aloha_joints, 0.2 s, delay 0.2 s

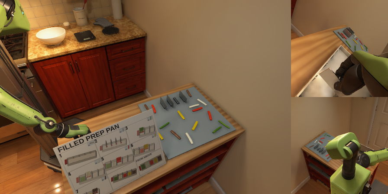R joints -49 62 72 16 52, 217 -569 81, 6 -12 -99, 99 12 5, 0, tips 15 38 124, 24 54 125, 6 51 125, -10 42 57. Torso joints 906. Base. Camera 298 -1123 830, 30 65 -69, 90 -44 -1
[-0.852, 1.087, 1.263, 0.277, 0.915, 0.00, 0.015, 0.038, 0.124, 0.024, 0.054, 0.125, 0.006, 0.051, 0.125, -0.010, 0.042, 0.057, 0.906, 0.000, 0.000, 0.000]

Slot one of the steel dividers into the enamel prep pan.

[-0.828, 1.053, 1.250, 0.277, 0.858, 0.00, 0.015, 0.046, 0.122, 0.023, 0.051, 0.125, 0.006, 0.045, 0.123, -0.010, 0.042, 0.057, 0.903, 0.000, 0.000, -0.001]
